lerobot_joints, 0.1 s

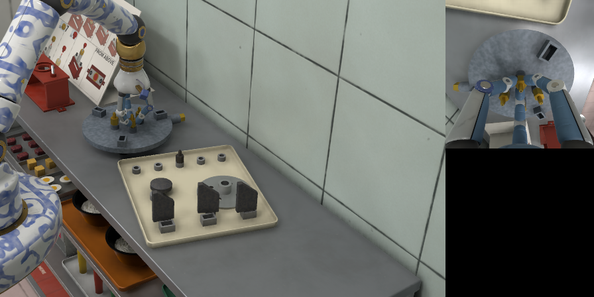R joints -19 41 -1 87 1 52 -115, 560 161 73, 0 0 -100, -67 74 0, 12, tips 0 -13 146, 14 8 145, -11 7 146. Torso joints 528. Base. Camera -467 -1195 1040, 60 60 -53, 72 -69 4
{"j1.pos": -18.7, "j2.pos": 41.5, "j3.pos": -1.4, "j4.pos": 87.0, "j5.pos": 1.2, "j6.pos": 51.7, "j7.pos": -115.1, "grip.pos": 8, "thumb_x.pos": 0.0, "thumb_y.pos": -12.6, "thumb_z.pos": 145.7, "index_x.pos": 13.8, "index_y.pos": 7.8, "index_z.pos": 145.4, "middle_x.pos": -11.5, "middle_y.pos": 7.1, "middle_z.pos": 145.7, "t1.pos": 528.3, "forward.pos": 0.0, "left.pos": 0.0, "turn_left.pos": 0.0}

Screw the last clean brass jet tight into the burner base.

{"j1.pos": -23.6, "j2.pos": 41.9, "j3.pos": -8.6, "j4.pos": 87.0, "j5.pos": 7.5, "j6.pos": 51.7, "j7.pos": -92.6, "grip.pos": 0, "thumb_x.pos": 0.0, "thumb_y.pos": 6.4, "thumb_z.pos": 134.7, "index_x.pos": -11.0, "index_y.pos": -5.3, "index_z.pos": 128.4, "middle_x.pos": 13.1, "middle_y.pos": -7.4, "middle_z.pos": 127.1, "t1.pos": 527.9, "forward.pos": -0.1, "left.pos": 0.0, "turn_left.pos": 0.0}
